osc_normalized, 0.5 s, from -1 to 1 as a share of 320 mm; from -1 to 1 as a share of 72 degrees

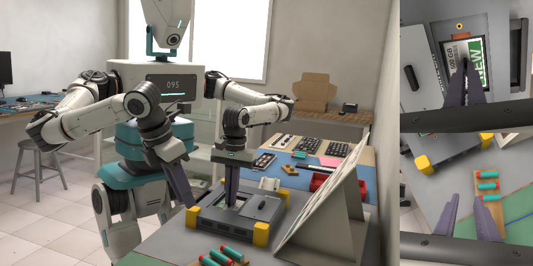R 545 -212 151, 5 42 -91, 99 -12 0, 28. L 424 45 44, 1 1 -100, -88 -47 -1, 5. Base. Camera 1172 -663 492, -77 59 -23, 60 80 5

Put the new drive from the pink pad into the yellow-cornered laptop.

[0.000, 0.000, 0.000, 0.000, 0.000, 0.000, 0.56, -0.001, -0.002, 0.044, -0.003, 0.000, 0.000, 0.56, 0.000, 0.000, 0.000]
